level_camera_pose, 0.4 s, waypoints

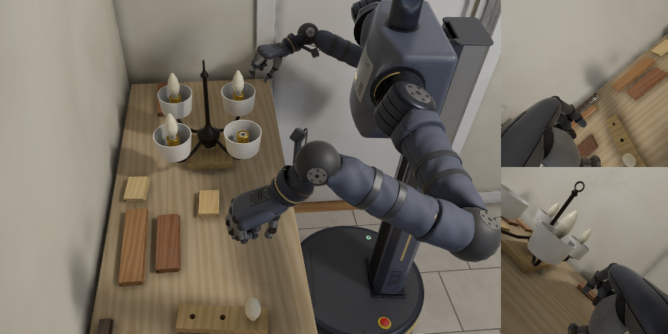R 32 931 1417, -48 85 -23, -77 -53 -36, 32, tips 15 14 124, 15 79 126, 6 44 74, -10 40 66, -21 39 60. L 5 732 582, 0 100 0, 100 0 3, 30, tips 15 -16 124, 15 -78 126, 6 -44 74, -10 -40 66, -22 -39 60. Base. Camera 1894, 0 69 72, 100 0 0
R508733604452585477423447464032t500500500i500500500m500500500r500500500l500500500 L501683396500600500600500503030t500500500i500500500m500500500r500500500l500500500 B500500500

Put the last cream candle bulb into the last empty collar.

L503723393500600500600500510030r500499499l501500499
